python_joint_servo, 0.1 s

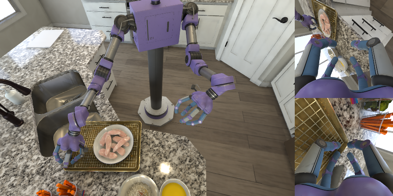R joints 41 36 54 26 -73 97, 753 -766 46, 46 -51 -73, -19 -86 48, 37, tips 0 -28 179, 29 0 179, 0 29 179, -26 -5 177. L joints 55 -13 59 80 -121 18, 746 -72 172, 7 -73 -68, -70 45 -56, 70, tips 0 45 179, 44 0 179, 0 -45 179, -45 0 179. Camera 1103 -339 892, -60 12 -79, 27 96 -6
right.servo_j([0.718, 0.629, 0.946, 0.452, -1.271, 1.689])
right.gripper.move(0.037)
right.move_thumb(0.000, -0.028, 0.179)
right.move_index(0.029, 0.000, 0.179)
right.move_middle(0.000, 0.029, 0.179)
right.move_ring(-0.026, -0.005, 0.177)
left.servo_j([0.955, -0.225, 1.029, 1.391, -2.106, 0.314])
left.gripper.move(0.070)
left.move_thumb(0.000, 0.045, 0.179)
left.move_index(0.044, 0.000, 0.179)
left.move_middle(0.000, -0.045, 0.179)
left.move_ring(-0.045, 0.000, 0.179)

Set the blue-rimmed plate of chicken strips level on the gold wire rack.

right.servo_j([0.795, 0.666, 0.774, 0.446, -1.139, 1.550])
right.gripper.move(0.042)
right.move_thumb(0.000, -0.032, 0.181)
right.move_ring(-0.037, 0.010, 0.182)
left.servo_j([0.957, -0.225, 1.025, 1.390, -2.105, 0.313])
left.move_index(0.045, 0.000, 0.179)
